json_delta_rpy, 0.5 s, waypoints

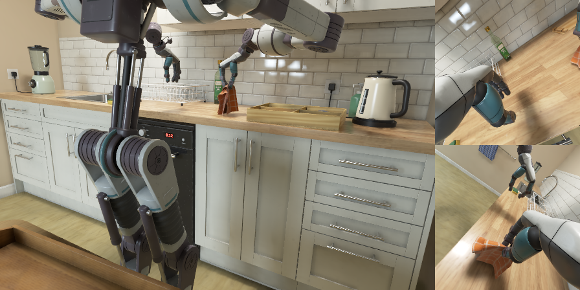R 670 37 1060, 0 0 -100, 2 100 0, 0, tips 21 45 154, 30 65 155, 6 62 155. L 620 353 1083, 0 1 -100, -100 0 0, 45, tips 21 -25 153, 30 -91 155, 6 -90 154. Base. Camera -654 -606 1128, 86 45 -25, 47 -88 3

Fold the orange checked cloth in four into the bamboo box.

{"right": {"position": {"x": -26.9, "y": -56.4, "z": 11.6}, "rotation": {"roll": 0.0, "pitch": 0.3, "yaw": 0.0}, "thumb": {"thumb_x": 3.5, "thumb_y": 30.4, "thumb_z": -11.8}, "index": {"index_x": -1.5, "index_y": -17.8, "index_z": -7.8}, "middle": {"middle_x": 0.5, "middle_y": -11.4, "middle_z": -5.8}}, "left": {"position": {"x": -0.2, "y": 0.1, "z": 0.5}, "thumb": {"thumb_x": 0.0, "thumb_y": -0.1, "thumb_z": 0.0}, "index": {"index_x": 0.0, "index_y": -0.1, "index_z": 0.0}, "middle": {"middle_x": 0.0, "middle_y": -0.1, "middle_z": 0.0}}, "base": {"forward": 0.2, "left": 0.0, "turn_left": 0.0}}
